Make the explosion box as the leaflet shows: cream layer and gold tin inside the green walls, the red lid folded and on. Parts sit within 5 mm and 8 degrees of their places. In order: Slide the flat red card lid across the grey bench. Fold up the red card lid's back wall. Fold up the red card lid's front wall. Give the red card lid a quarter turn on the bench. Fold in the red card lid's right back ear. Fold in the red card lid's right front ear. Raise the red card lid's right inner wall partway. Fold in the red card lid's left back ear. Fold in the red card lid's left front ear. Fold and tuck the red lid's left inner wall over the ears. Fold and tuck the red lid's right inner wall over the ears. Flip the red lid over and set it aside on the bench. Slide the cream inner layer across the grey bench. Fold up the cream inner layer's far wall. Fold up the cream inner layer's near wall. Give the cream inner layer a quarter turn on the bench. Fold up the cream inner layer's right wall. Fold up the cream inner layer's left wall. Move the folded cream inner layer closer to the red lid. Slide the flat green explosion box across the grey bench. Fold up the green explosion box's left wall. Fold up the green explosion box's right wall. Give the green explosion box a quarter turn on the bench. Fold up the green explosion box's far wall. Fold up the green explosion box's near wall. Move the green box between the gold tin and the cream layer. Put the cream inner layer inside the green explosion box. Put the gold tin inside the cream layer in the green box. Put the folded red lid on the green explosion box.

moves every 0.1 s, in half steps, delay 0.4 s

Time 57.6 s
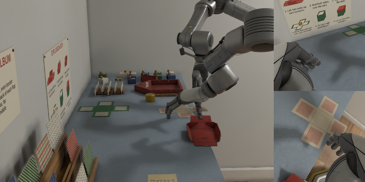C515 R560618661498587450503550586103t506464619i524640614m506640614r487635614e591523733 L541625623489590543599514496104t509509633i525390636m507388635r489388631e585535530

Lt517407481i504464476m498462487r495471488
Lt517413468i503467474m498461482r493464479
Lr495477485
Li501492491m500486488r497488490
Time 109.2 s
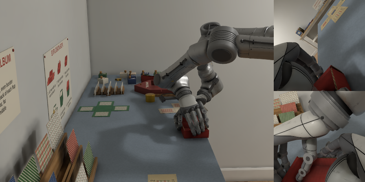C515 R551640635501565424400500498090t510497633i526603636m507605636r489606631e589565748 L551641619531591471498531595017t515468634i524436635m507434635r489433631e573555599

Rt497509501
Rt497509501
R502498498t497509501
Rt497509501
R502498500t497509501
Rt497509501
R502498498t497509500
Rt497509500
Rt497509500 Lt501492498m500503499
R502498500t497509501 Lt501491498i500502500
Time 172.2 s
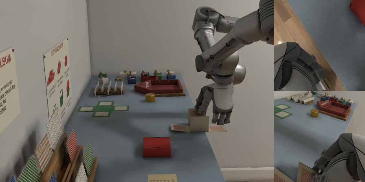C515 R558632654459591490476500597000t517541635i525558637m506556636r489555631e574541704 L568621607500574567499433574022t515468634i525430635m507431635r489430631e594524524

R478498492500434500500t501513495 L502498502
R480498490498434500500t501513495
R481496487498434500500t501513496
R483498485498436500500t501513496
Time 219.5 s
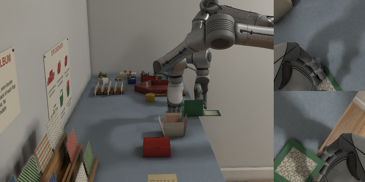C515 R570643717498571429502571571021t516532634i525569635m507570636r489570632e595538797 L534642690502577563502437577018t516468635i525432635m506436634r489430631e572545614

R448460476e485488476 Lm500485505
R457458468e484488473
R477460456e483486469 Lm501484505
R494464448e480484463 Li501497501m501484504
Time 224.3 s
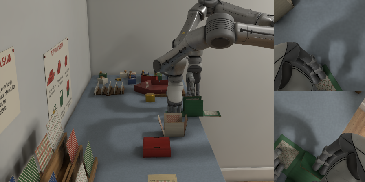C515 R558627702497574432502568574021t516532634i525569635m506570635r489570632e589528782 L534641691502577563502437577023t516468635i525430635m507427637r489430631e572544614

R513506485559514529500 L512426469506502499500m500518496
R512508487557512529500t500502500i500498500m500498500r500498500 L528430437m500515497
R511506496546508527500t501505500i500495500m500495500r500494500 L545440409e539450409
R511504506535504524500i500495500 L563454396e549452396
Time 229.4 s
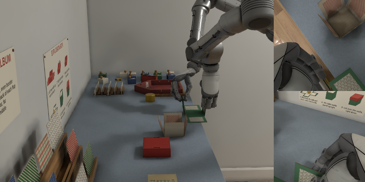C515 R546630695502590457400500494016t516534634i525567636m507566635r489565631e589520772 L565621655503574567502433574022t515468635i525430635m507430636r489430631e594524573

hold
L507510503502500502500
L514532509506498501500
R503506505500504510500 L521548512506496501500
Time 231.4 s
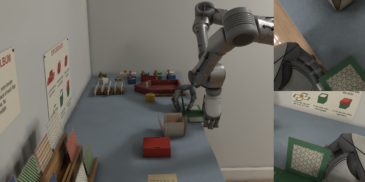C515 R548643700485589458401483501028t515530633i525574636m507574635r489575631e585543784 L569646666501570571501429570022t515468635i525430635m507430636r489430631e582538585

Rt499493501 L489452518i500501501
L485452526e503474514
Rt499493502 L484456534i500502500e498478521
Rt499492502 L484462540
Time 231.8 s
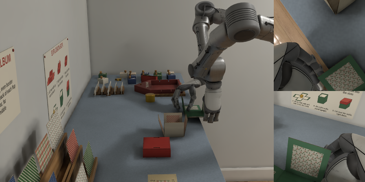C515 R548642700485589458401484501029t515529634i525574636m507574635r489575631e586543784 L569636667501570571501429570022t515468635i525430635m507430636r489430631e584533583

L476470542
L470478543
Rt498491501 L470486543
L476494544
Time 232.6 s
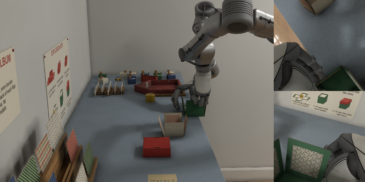C515 R548642700485589458401483501029t515528634i525574636m507574635r489575631e585543784 L560625682501571571501429571021t515468635i525431636m507430636r489430631e581529594

Rt498490502 L499528525e488514531
L501528516
L502524510i500499500
Rt498489501 L501518506
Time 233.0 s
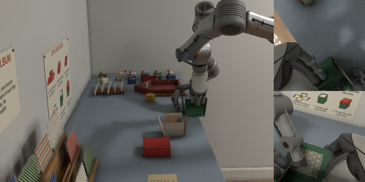C515 R548642700485589458401483501029t515529634i525574636m507574635r489575631e585543784 L559629691501571571501429571021t515468635i525431636m507430636r489430631e577533603

L501516504
L500512502
Rt498489501 Li500499500
L502492498
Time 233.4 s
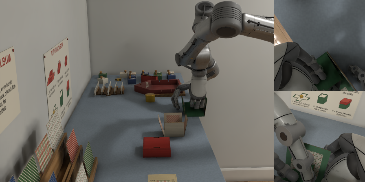C515 R548642700485589458401483501029t515528635i525574636m507574635r489575631e585543784 L559634694501570571501429570021t515468635i525432635m507430636r489430631e576535607

Rt498488501 L501478494
L501466485i500499500
L501462475
L499466464i500501500
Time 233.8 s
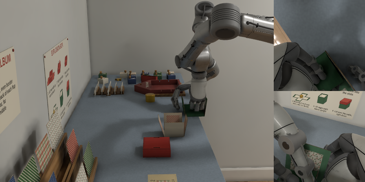C515 R548642700485589458401483501030t515528634i525574636m507574635r489575631e585543784 L559635694501570571501429570021t515468635i525431635m507430636r489430631e575536607

L499476455i500501500
L500488451
Rt498488501 L500498449
L500502461
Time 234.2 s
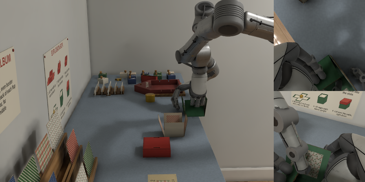C515 R548642700484589458401483501030t515528634i525574636m507574635r489575631e585543784 L559628689501570571501429570021t515468635i525430635m507430636r489430631e578531601

L500500480
L501500496
hold
Rt498488502
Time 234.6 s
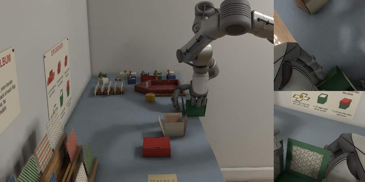C515 R548642700484589458401483501030t515527634i525574636m507574635r489575631e585543784 L559627679501570571501429570021t515468635i525431635m507430636r489430631e581531592

hold
R502510502 L502496500498500500500
R498500500 L502478489490498500500
R492488500 L502462481482496500500t500501500i500499500m500499500r500499500e510458518
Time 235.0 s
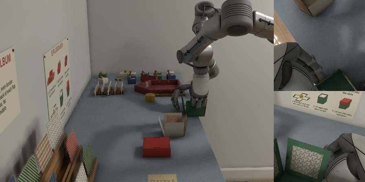C515 R548642700484589458401483501030t515527634i525574636m507574635r489575631e585543784 L559627679501570571501429570021t515468635i525431635m507430636r489430631e581531591

R496472501t498489501 L504468487t499505500i500495500m500496500r500495500
R503460505t499497500 L504482497492502502500m500495500
R508462529t501508499 L497480505485514509500
R506470560500500498500t502510499e548482564 L490468510473530518500
R503474585498516488500t502509499 L485472517468546525500
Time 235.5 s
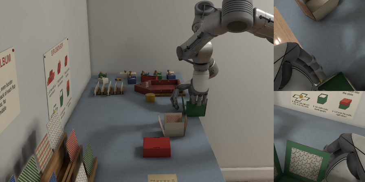C515 R546640701484589458401483501041t513517636i525574636m507574635r489575631e586540784 L559622676500576565500435576023t515469635i525430635m507429636r489429631e583524594

R506476589497536476500 L482484520469556531500
R517476562502550459500 L479494516472562532500
R531474531507556442500t500503500i500498500m500499500r500499500 L480498512472564534500e506472562
R538472515507562431500t501505500i500495500m500495500r500495500 L482500512474564532500e508474560
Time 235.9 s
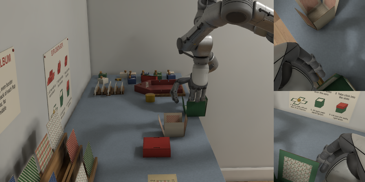C515 R547633711485590458401486505033t514525635i525574636m507574635r489575631e595535795 L557618677503585552522449583031t515473635i525426635m507425636r488425631e584518603

R542472514502566428500t501505500 L483502516474564532500e509478555
R546482517494570430500t500503499i500498499m500499500 L484504522475564529500e506486550
R549494519487574435500t501508498i500496499m500499500 L488508523475566527500
R551510520478580449500t500501500i500499500 L491512524474568522500
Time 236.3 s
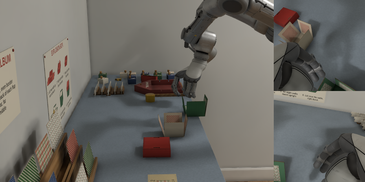C515 R552629721500593462408515537029t515528634i525573636m507574635r489574631e598520790 L553617680502593535562471573031t515473635i525426635m507425636r489425631e585512615

R553524520471582465500 L493516524475566515500
R548528517471574479500 L496516521479558508500
R537526511475558489500 L500514518485546505500
R521516504487534495500t500499500 L502508508490526502500
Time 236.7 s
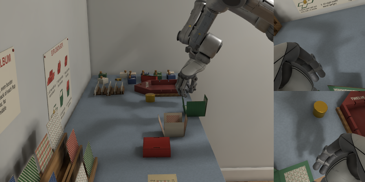C515 R562627725520585451454553572018t516534633i525568635m507570635r489570631e600521793 L549619683496598518592497539031t515473635i525426635m507425636r489425631e586509624

R508506498495512497500
R502498498 L502500498
hold
R502498500500500500500 L502504500
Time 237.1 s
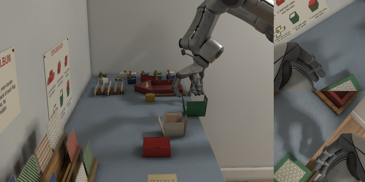C515 R570632727500571429499571571020t516533634i525569635m507570635r489570631e606527803 L548622687495600505600505501031t515473635i525426635m507425636r489425631e586510627

L502530500e487522515
R502504500 L500562500e474546524
R502530500e486530501 L502578500e468560525
R500558498e473550497 L505576497e471560520
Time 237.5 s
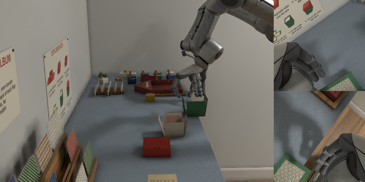C515 R570632727500571429500571571021t516532634i525569635m507570635r489570631e606527803 L548623687495600505600505500031t515473635i525426635m507425636r488425631e586510627

R501566496 L507560496e478550515
R502556491 L505544495e484538509
R504532491 L505528495e489526506
R502512487 L504516497502500502500e492518502
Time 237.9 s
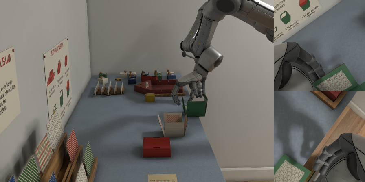C515 R570638727500571429500571571021t516532634i525569635m507569635r489570631e604532803 L548637688495600505600505500031t515473635i525426635m507425636r488425631e580520632

R503502483 L503508495509502504500
R501498475 L503508493518502507500t500501500
R500498467 L502508489524502509500
R500494467 L502508489529502511500
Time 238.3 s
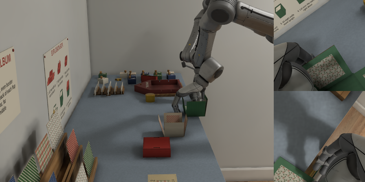C515 R570646726500570429500571570021t516532634i525569635m507569635r489570631e599537801 L548643687495600506600505500030t515472634i525426635m507425636r489425631e578525633

R500484482 L502508489533504512500t500502500
R501470496 L502508489533504512500
R502460500 L502510489529502511500
R499454494 L502510491522502510500
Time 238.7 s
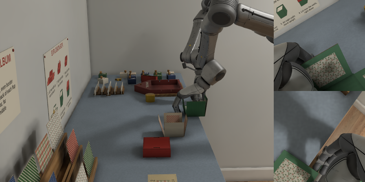C515 R570646720500571429500571571021t516532634i525569635m507569635r489570631e596537797 L548643687490597521600510500030t515472634i525426635m507425636r489425631e576529623

R495452485 L501508494514502507500
R489452478 Lt500502501
R488454470 L500508498
R484458462e489478474
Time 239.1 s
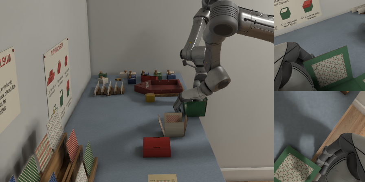C515 R570640720500571429500571571021t515532634i525569635m507569635r489570631e598533798 L549643686486591539599515500031t515472633i525426635m507425636r489425631e575537610

R477466458 Lt499502502
R471474457 Lt499503502
R471482457
R473488456
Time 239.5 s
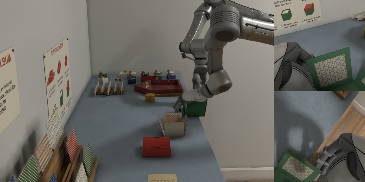C515 R568630715500571429500571571021t515532634i525569635m507570635r489570631e598528795 L549643686485589543599517500030t515472633i525426635m507425636r489425631e575538608

R480498453
R490506451 Lt499504500
R495516454
R496524460
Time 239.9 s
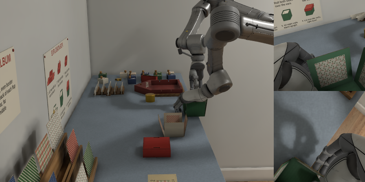C515 R561625705500571429500571571021t516532634i525569635m507570635r489570631e593527788 L549642686485589543599517500030t515472635i525426635m507425636r489425631e575538608

R498526470e476512464 Lt499504501
R502526477
R501524485i500501500 Lt499504501
R500522490
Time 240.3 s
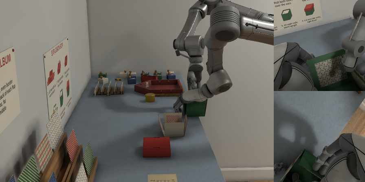C515 R560628697500571429500571571021t516532634i525569635m507569635r489570631e587529779 L549643686485589543599517500030t515472634i525426635m507425636r488425631e575538608

R501518494
R501514496 L500508498t499505501
R502510500 L496498499
R500508500 L492482500
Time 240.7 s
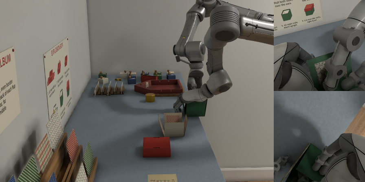C515 R559634692500571429500571571021t515532634i525569635m507569635r489570631e584531775 L549642686485589543599517500030t515472634i525426635m507425636r488425631e575538608

R502506500 L496462501496500501500e512454508
R504504499 L500444500493500493500t501496499i500501500m500503499r500502500
R505506497i501505502 L498442500496500470500t502490499i500505500m500506500r500505500
R505512493 L492448502504500450500
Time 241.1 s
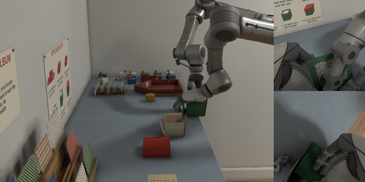C515 R559636692500571429500571571020t516532634i525568635m507569635r489570631e583533774 L548642686485589543599517500033t514475635i525426635m507425636r489425631e575537607

R502518489i501508503m500503502 L491460506508500460500i500505500m500505500r500505500
R501518494m500501501 Lt501494500i500505500m500506500r500505500
R502510498i500503501 L500492500t501495500i500505500m500506500r500505500
R504506497 Li500505500m500505500r500505500
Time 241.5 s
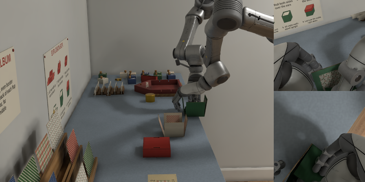C515 R559636692500571429500571571018t516532634i524565634m507568634r489570631e583533774 L547634685496592540600504500029t514474635i525429635m507429635r489428631e581521609

Ri500503500m500501500 Lt501495500i500505500m500506500r500505500
L500500500500500498500t501495500i500505500m500506500r500505500
R502496500 L494502499500500490500t501495500i500505500m500506500r500505500
R502488500 L489504498500500482500t501495500i500506500m500505500r500505500
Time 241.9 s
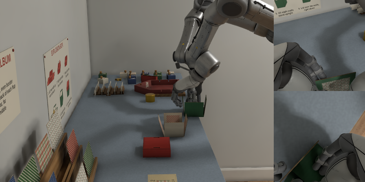C515 R559639691500571429500571571020t516532634i525570636m507568635r489570631e582535773 L547630686508590542600491500014t516465635i525435635m507436636r489434631e583517610

R502478502m500502500 L485502499500500482500t501495500i500505500r500505500e513466575
R503474505 L484500503501498485500t500496499i500502499m500502499r500506500e496504513
R502470508i500499500 L488498500500500488500t501492497i499503498m499503498r500505500e480546441
R501468506i500497499 L495502493500500492500t501487495i498505497m499505497e482546438
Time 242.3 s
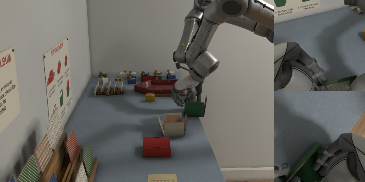C515 R559639691500571429500571571021t516532634i525571636m507569635r489570631e582534773 L546630686513590542599486500003t517460635i525441636m507442636r489440631e584514615

R500464510m500499500 Lt501487495e490524469
R503464524 Lt501487495i499507497m500506497r500501500
R503470536i500499500 Lt501488495r500501500
R504482540 Lt500488496
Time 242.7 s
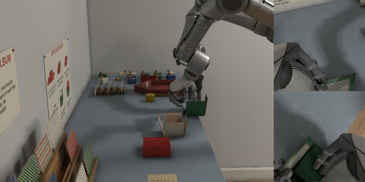C515 R559634693500571429500571571022t516532634i525572636m507570635r489570631e585531776 L543630686522588542597476500000t517458634i525443635m507443636r489447632e583517612

R502490542 Lt500488496
R500496543 Lt500488496
R500498533 Lt500487496
R503500516 Lt500487496
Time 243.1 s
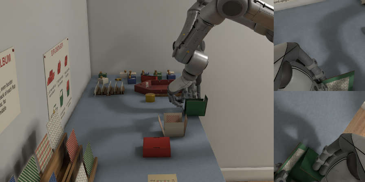C515 R559628698500571429500571571021t516532634i525569635m507569635r489570631e589528782 L543630686522588543597476500000t517457634i525444635m507444635r489448632e582517611

R503498504 L504498499t500487496
Re496498491 Lt500487495
Lt500488495
Lt500488495
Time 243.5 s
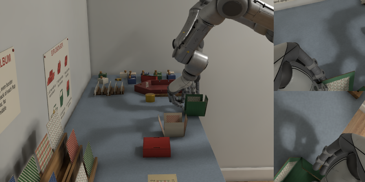C515 R559627706500570429500571570020t516532634i525569635m507569635r489570631e593529788 L543630686522588543597475500000t517457634i525444635m507444635r489449631e582517611

Lt500488495
Lt500488496i498506498
Lt500488496
Lt500488496
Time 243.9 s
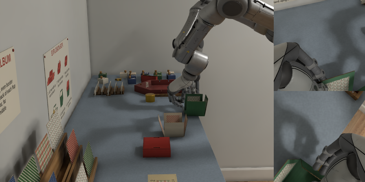C515 R559627706500571429500571571020t516532634i525569635m507569635r489570631e593528788 L543630686522588543597475500000t517457634i525444635m507444635r489449631e582517611

Lt500487496
L506500499t500487496
Lt499488496
Lt499488495
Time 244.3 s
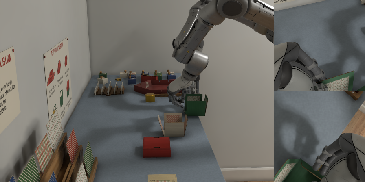C515 R559627706500571429500571571020t516532634i525569635m507569635r489570631e593528788 L543630686522588543597475500000t517457634i524444635m507444635r489449631e582517611

R502496500 Lt499488495
R502480512506500501500 Lt499488495
R506458527512500500500 L500498498t499488496
R509448545516500501500 L487498498t499488496
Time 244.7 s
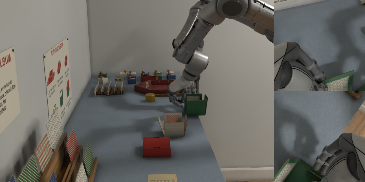C515 R559627706500571429500571571020t516532634i525569635m507569635r489570631e593528788 L543630686522588543597475500000t517457634i524444635m507444635r489449631e582517611

R511452557519498502500t500498500i500502500m500502500r500502500 L469498498t499488496
R508464551524476509500t499495500i500506500m500506500r500505500 L444498497t499487496
R502476538530448518500t499492500i500509500m500509500r500509500e515466491 L424500495t499487496
R498480531533430524500t498490500i500510500m500511500r500511500e511466484 L413500493t498488496
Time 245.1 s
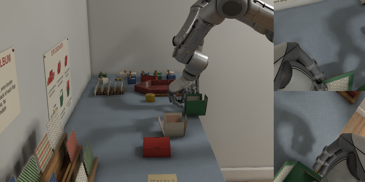C515 R560620711500575434500566575020t516532634i525569635m507569635r489570631e597523790 L542630686522588542597475500000t517457634i524444635m507444635r489449631e582518610

R500480531536424525500t498489500i500511500m500511500r500511500e513466485 L416498490502502500500t498488495
R503478534536422527500t498488500i500511500m500511500r500511500e516468491 L435496493t498488495m499506497
R505480534536420527500t498488500i500511500m500511500r500511500e520470496 L456498497t498488495
R505480534536420527500i500508500m500508500r500508500 L478498500t498488496i500506498
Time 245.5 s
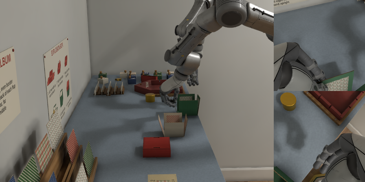C515 R561616721506585448476552582033t515526634i525576635m507576635r489576631e602515790 L530631686523588542597475500000t517457634i524444635m507444635r489449631e578531603

R505482534536424527500 Lt498490497i500505498m500504498
R504484528531436522500 Lt499496499i500502499m500502499
R504488522524452518500 Lt500500499i499500500m500499500
R504492511514472509500 Lt500500499i499499500r500499500
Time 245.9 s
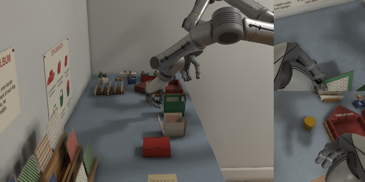C515 R561612729511597477426523563061t512512634i525589635m507590635r488590631e607509790 L517630684524588542597474499000t517457634i524444635m506445635r489449631e576540600

Lt500501500i499499500m500499500r500498500
Li500498500m500499500
Lt500502500i500497500m500497500r500497500
Lt499506500i500493500m500492500r500492500
